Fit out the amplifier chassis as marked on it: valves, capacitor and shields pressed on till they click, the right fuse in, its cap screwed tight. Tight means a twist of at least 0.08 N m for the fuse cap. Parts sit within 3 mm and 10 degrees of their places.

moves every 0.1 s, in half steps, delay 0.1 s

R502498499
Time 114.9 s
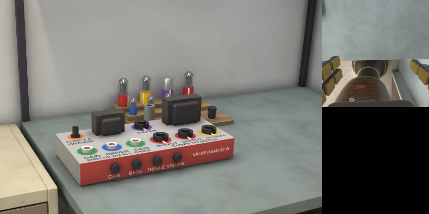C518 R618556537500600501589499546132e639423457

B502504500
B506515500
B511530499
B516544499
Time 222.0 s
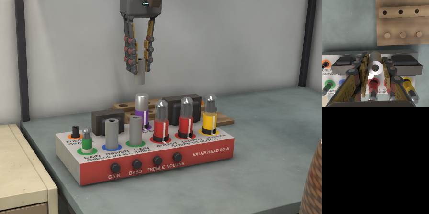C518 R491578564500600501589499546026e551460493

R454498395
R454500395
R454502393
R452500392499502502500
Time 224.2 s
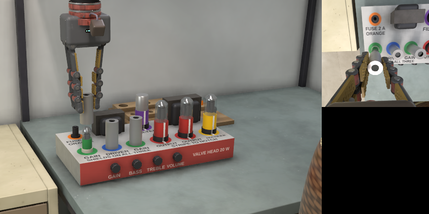C518 R466586512500600500589500545026e538454468

hold
hold
R505502497
R505508497
R505516497
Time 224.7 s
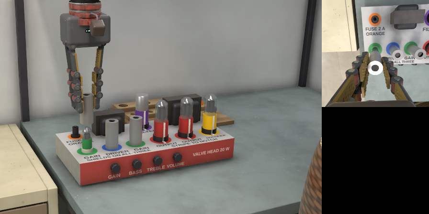C518 R466586512500600500589500545026e538453468

R502520499
R502528501
R502534501
R504538499501500502500
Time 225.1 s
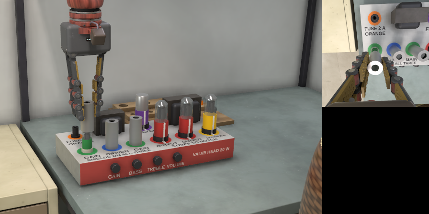C518 R466591512500600500589500545026e536456469

R504536499
R504528499
R502518499
R502512499
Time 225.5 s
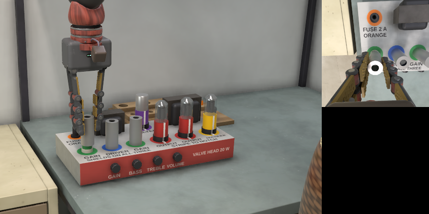C518 R466598512500600501589500545026e534460470

R502508499
R504510499
R504510499
R504512499
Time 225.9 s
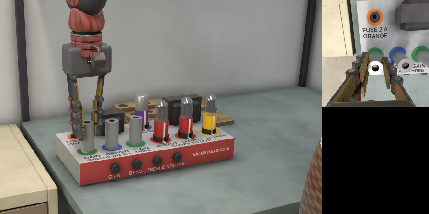C518 R466601512499600501589500545026e533461471

R507516498
R507520498
R507524498
R509524496
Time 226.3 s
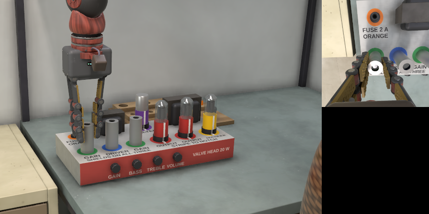C518 R466602512499600501589500545026e532462471

hold
hold
R507514498
R504504499499500498511
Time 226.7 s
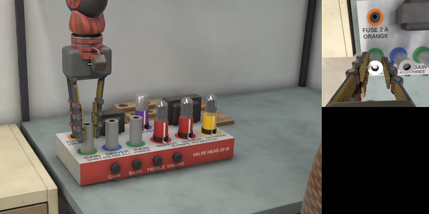C518 R466602512499600501589501545026e532462471

R504502499
R504500499
hold
hold
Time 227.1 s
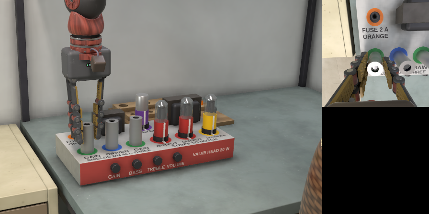C518 R466603513500600500589500545034e532463472

hold
hold
hold
hold
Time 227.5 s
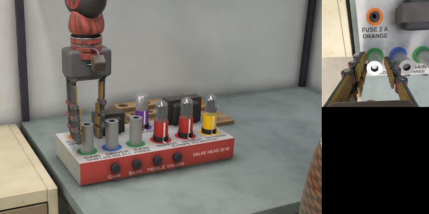C518 R466603512500600500589500545037e532462471

hold
R502468499
R504440499
R506406508
R516398517500500500483
R529410545
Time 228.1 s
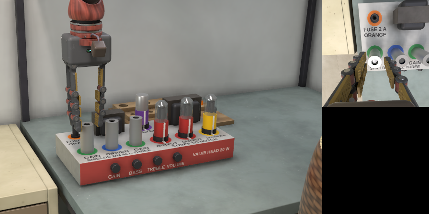C518 R466593513500600500589500545037e536457469

R546440570
R558478592
R563498599
R565510598
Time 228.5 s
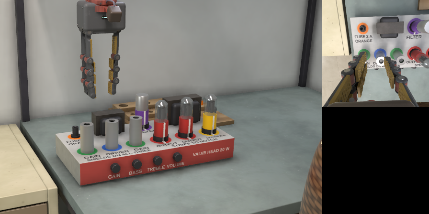C518 R474580525499600500589500545035e544451473

R564510596
R564510594
R564510596
R563510597
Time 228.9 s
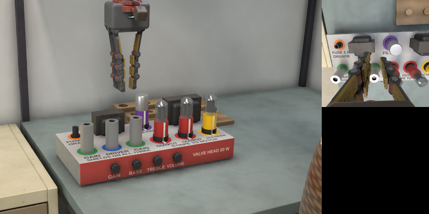C518 R486583545500600500589500545020e548454483

R566512596
R563510597
R564510596
R564510596502498501500
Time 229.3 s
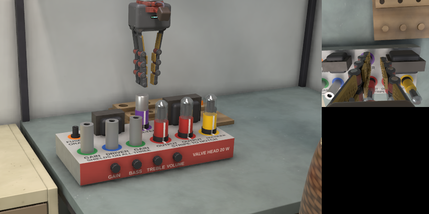C518 R499586564500600500589500545020e553460494

R566510596
R565510598
R564512596
R564510596
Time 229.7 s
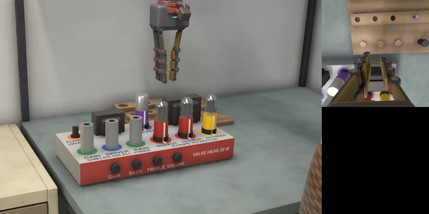C518 R511588584500600500589500546020e558467505

R564510596
R564510596
R562512595
R560522593
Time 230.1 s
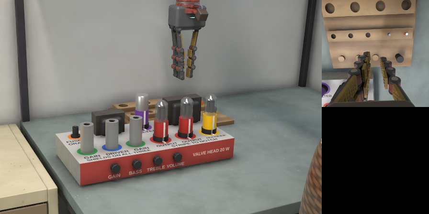C518 R524591604500600500589500546020e564478516

R558536586
R547558566
R532570544
R516564519
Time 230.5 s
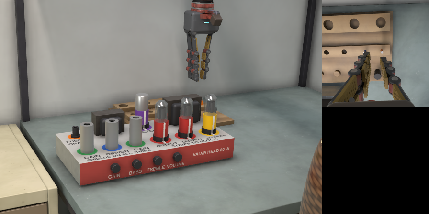C518 R535598621500600499589500546020e569495527

R505544505
R501520498
hold
hold
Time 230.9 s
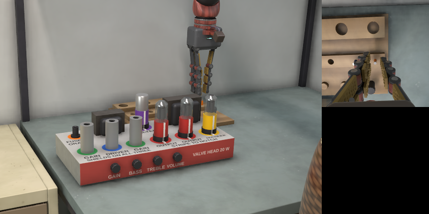C518 R537609624500600500589500546020e569504530

hold
hold
hold
R499496496
R498496493
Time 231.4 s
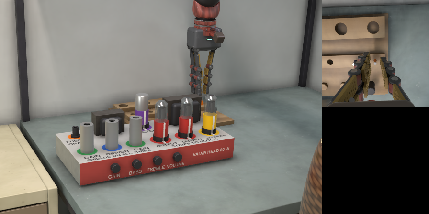C518 R537609624500600500589500546020e569504530

hold
hold
hold
R505506495
R508516494
